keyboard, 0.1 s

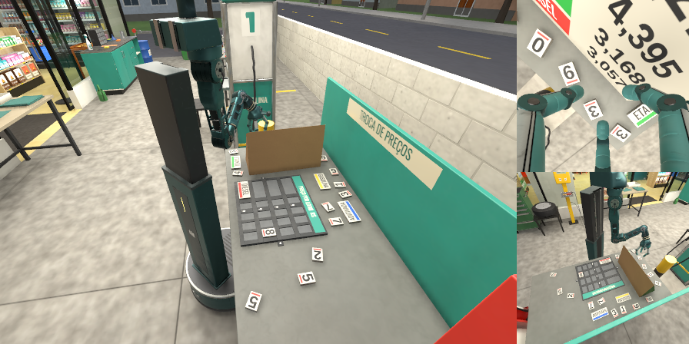R -13 666 1265, 15 98 -11, -89 8 -46, 59, tips 0 -37 153, 33 19 152, -33 19 152. Base. Camera 819, -1 60 80, 100 2 0

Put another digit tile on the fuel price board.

> a9 f21 w13 i1 q4 j2 x1
